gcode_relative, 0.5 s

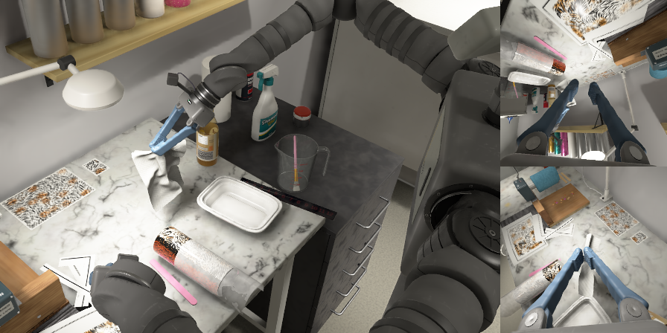R 698 -36 288, 51 51 -69, 71 -70 0, 1. L 581 319 287, 47 -53 -71, 86 45 24, 22. Camera 201 778 1047, 23 -72 -65, -93 -35 6

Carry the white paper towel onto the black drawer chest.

T1 G91 G1 X-24.0 Y-20.5 Z16.8 A0.0 B0.0 C-1.9 S0.0
